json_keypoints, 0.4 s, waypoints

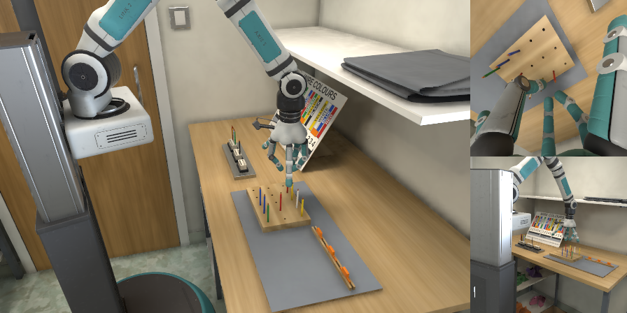R 518 -218 135, -1 1 -100, 97 -25 -1, 22, tips 0 -19 147, 113 -36 129, 11 15 147, -11 15 146, -112 -37 129. Base. Camera 23 -912 630, 37 80 -48, 90 -44 -4
{"arm": {"points": [518.4, -219.3, 255.2, 497.2, -212.9, 135.4, 538.1, -223.4, 135.1], "thumb": [0.0, -19.1, 147.0], "index": [112.7, -36.3, 129.3], "middle": [11.2, 15.3, 146.7], "ring": [-11.3, 15.5, 146.3], "little": [-112.2, -36.6, 129.2]}, "base": [0.0, 0.0, 0.000]}

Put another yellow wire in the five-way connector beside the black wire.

{"arm": {"points": [519.5, -248.1, 221.8, 498.9, -242.9, 101.8, 539.5, -253.7, 101.7], "thumb": [0.0, -18.4, 146.1], "index": [111.8, -36.2, 130.0], "middle": [11.7, 15.4, 146.9], "ring": [-11.3, 15.3, 146.3], "little": [-112.0, -36.3, 129.4]}}
